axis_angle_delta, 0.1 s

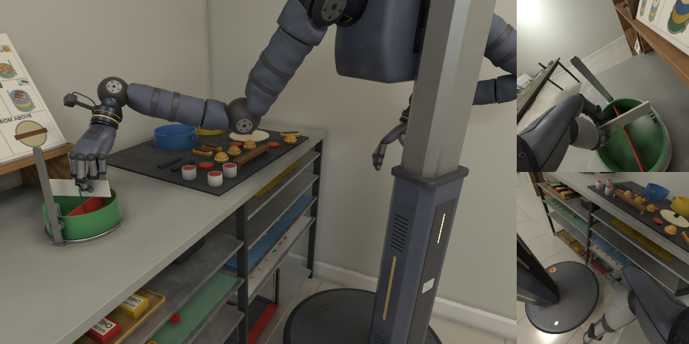R 119 -201 810, -38 7 -92, 63 74 -21, 96, tips 15 -12 123, 21 106 124, 4 106 125, -13 107 122, -28 104 102. L 264 707 903, 1 9 -100, 74 -67 -5, 0, tips 15 -38 124, 24 -53 125, 6 -54 125, -10 -41 59, -21 -40 53. Base. Camera -576 800 1253, 77 -51 -39, -55 -84 0

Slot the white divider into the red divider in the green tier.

right position: 0.0 0.0 0.0; thumb: 0.0 0.0 0.0; index: 0.0 0.0 0.0; middle: 0.0 0.0 0.0; ring: 0.0 0.0 0.0; little: 0.0 0.0 0.0
left position: 0.0 0.0 -0.1; rotation: -0.01 1.00 0.00 0.5; gripper: 0.0; thumb: 0.1 -0.5 -0.1; index: -0.2 0.4 -0.2; middle: 0.0 0.3 -0.1; ring: 0.0 0.0 0.0; little: 0.0 0.0 0.0
base: 0.0 0.0 0.0
